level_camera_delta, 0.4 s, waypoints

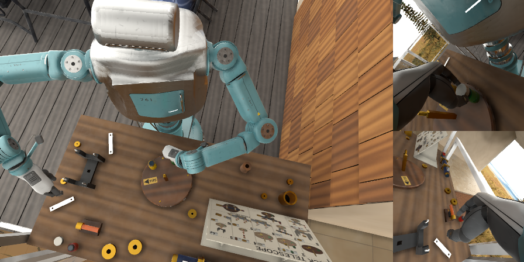R -476 895 116, 0 100 0, 59 -1 -81, 27, tips 15 18 124, 15 76 125, 6 43 74. L -73 1025 253, 0 100 0, 89 0 -46, 16, tips 15 -25 124, 15 -68 125, 7 -45 63. Base. Camera 1122, 2 94 34, 100 -2 0

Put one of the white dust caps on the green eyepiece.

R500500500500500500499t500501500m500500500 L500511499499500500485t501488497i502511498m500500500 B500500500
